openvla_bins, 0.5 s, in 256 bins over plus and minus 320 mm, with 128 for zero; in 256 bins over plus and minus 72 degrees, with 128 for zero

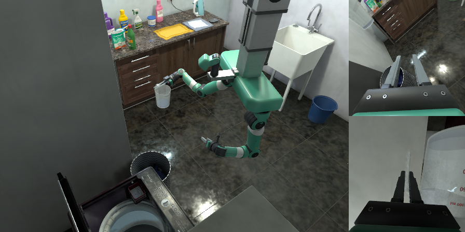R -148 -218 1945, -83 53 -18, 51 59 -63, 9. L 218 163 1734, -27 -22 94, 92 21 32, 32. Base. Camera 1406, 0 -72 -70

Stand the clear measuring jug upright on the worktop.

128 128 128 128 128 128 1 128 128 128 128 128 128 101 140 89 124
